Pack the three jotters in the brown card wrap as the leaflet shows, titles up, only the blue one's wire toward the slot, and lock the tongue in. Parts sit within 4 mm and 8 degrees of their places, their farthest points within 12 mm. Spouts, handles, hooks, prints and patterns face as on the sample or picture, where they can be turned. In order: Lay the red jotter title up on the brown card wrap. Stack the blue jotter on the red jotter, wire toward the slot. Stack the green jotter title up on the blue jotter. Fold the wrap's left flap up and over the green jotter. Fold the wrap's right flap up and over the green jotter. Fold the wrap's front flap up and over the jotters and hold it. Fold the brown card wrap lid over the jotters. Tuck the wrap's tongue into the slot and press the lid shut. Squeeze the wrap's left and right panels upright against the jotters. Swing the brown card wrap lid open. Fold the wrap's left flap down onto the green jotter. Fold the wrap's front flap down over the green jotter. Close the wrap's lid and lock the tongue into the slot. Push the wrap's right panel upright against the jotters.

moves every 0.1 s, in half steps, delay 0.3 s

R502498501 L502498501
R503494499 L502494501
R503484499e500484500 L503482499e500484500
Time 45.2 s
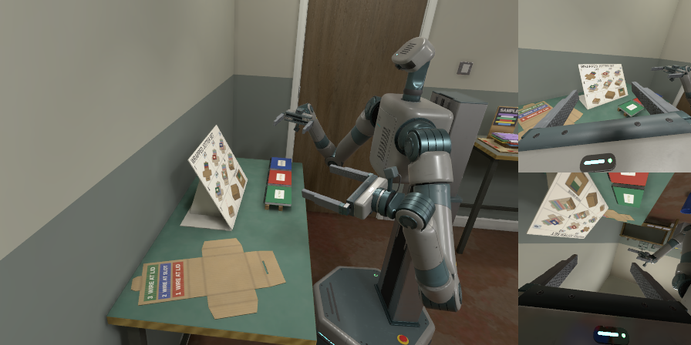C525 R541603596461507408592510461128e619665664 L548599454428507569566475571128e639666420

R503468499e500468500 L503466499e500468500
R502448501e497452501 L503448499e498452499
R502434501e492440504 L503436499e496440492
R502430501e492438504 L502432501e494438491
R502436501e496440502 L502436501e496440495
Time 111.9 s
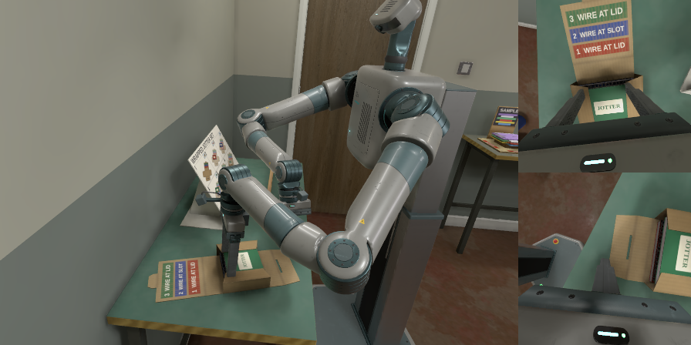C525 R536668456508595470403501476000e500589554 L487659432495600498477501597098e549606374

R511490502
R511504502
R506514502
R497514501
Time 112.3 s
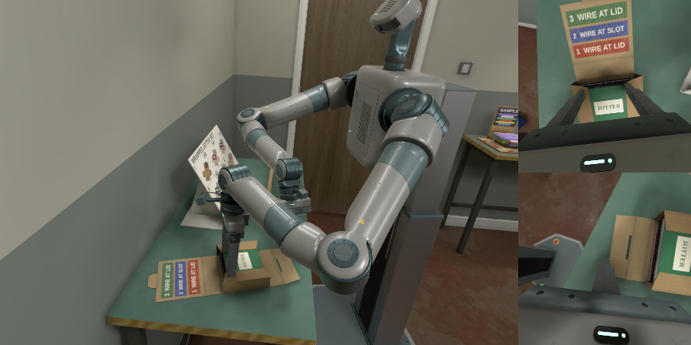C525 R536666456508595470403501476000e499588554 L487659432495600498477501597098e549606374

R489508498501500503500e499498497
R488496499498500513500e497490493
R491490499495500525500e498490489
R493486500492500536500
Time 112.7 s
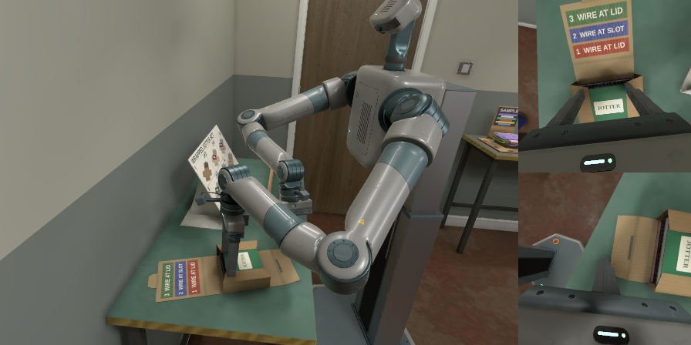C525 R536668456508595470403500476000e500590554 L487659432495600498477501597098e549606374

R493484500489500544500
R491482499488500545500
R487480498489500548500
R481480496488500550500
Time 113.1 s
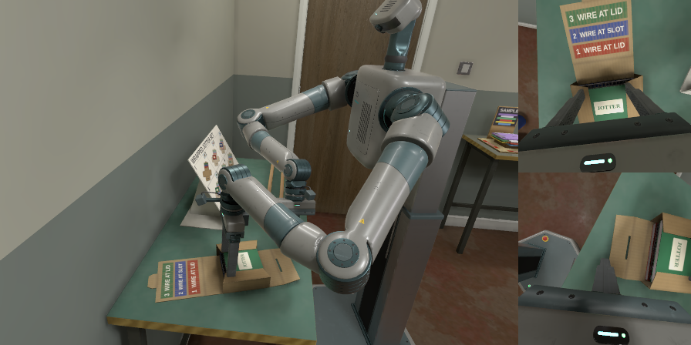C525 R535666456492594467404484476000e500589552 L487659432495600498477501597098e549605374

R473482494488500550500
R461482490486500549500e507510476
R447482488484498545500e505502482
R435482485484498545500
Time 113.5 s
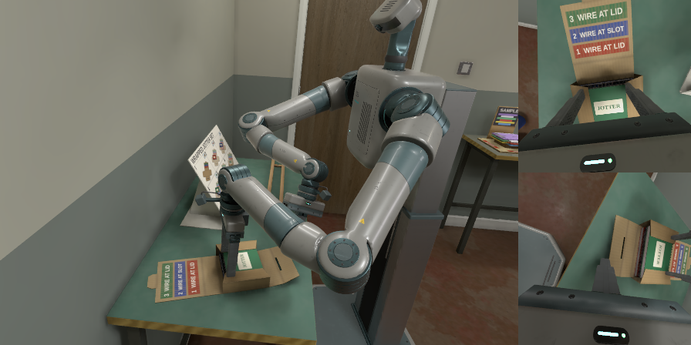C525 R534664456469586461412458478000e502592547 L486659432494600498476501597098e549605374

R434484486483496542500
R437480489483494542500
R440480488486494539500
R444482490486494534500
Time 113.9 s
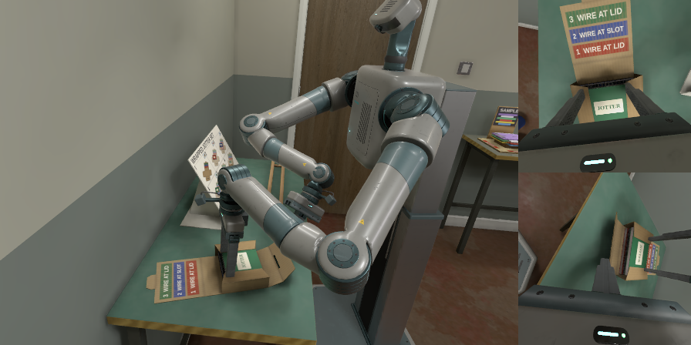C525 R525661453450573453425436482000e502592545 L486659432494600498476501597098e549606374

R449484489489496526500e494492508
R458490493492494512500e489480516
R467494495497496493500
R478498497503496475500
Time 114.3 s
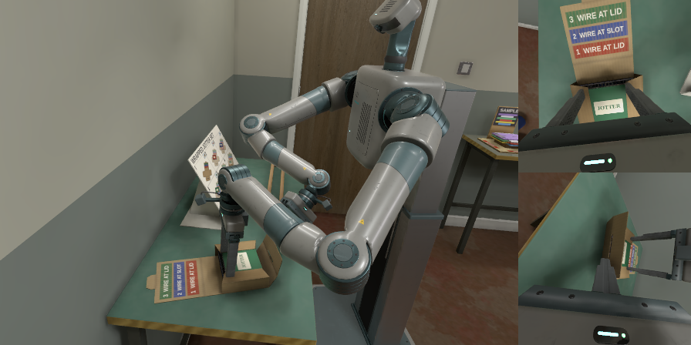C525 R516658451439558446439422485000e502592546 L486659432494600498476501597098e549606374

R484500499507498461500
R490500500509500455500
R494502501510500454500e477438526
R494504501508500460500
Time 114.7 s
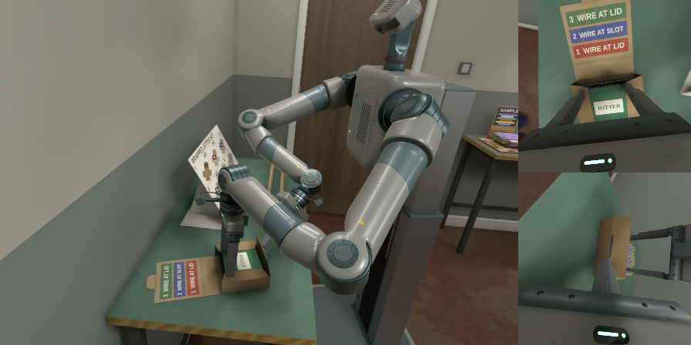C525 R511658450445563445433427484000e499586550 L486659432494600498476501597098e549606374

R493506500508502467500
R493508500505502479500
hold
hold
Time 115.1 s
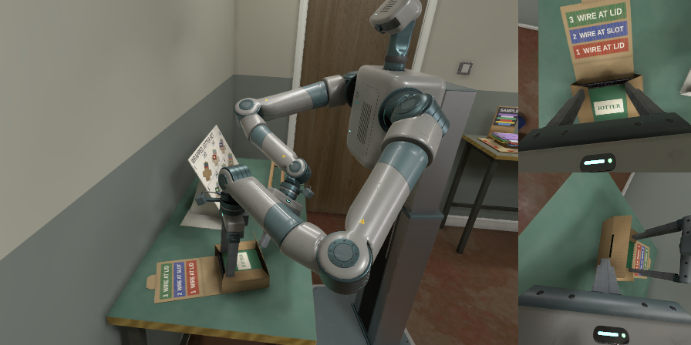C525 R511657450462577448419446480000e496577553 L486659432493600498476501597098e549606374

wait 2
R499512502500500500500
R501514503
R502514504501498498500
hold
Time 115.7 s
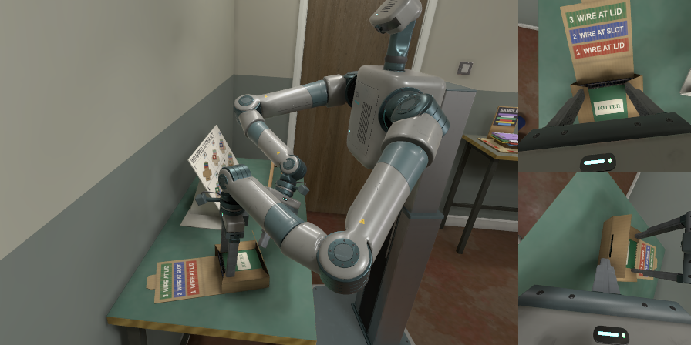C525 R511657450465579449416450479000e495576554 L486659432493600498476501597099e549606374

hold
hold
hold
R502504504 L505516503
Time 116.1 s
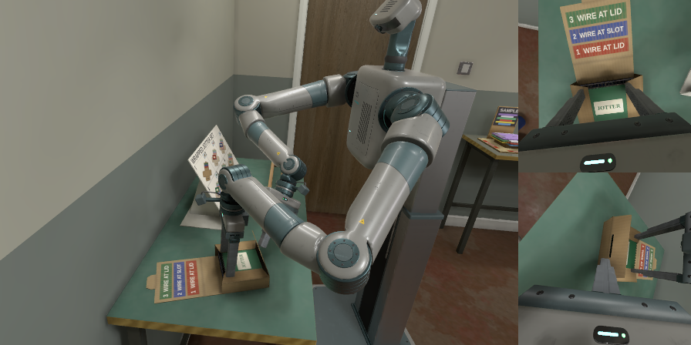C525 R511657450465578448417449479000e495576555 L486659432493600498476501597099e549606374

R502496504 L503516502
R501488503
R498482503
R493482500
